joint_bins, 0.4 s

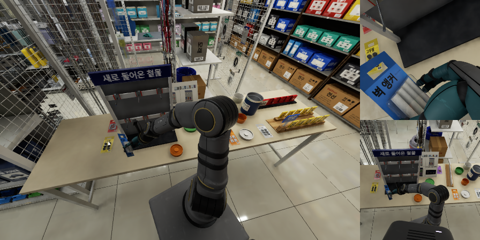R joints 42 21 57 129 -147 -14 -122, 444 198 190, 12 92 -38, 43 -40 -81, 55, tips 13 9 105, 18 78 107, 4 76 105. Torso joints 572. Base. Camera 10 122 764, 61 -32 -73, -46 -89 0

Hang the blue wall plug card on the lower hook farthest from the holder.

37 129 70 127 139 180 151 128 128 128 128 128 128 128 128 128 128 128 128 128 128
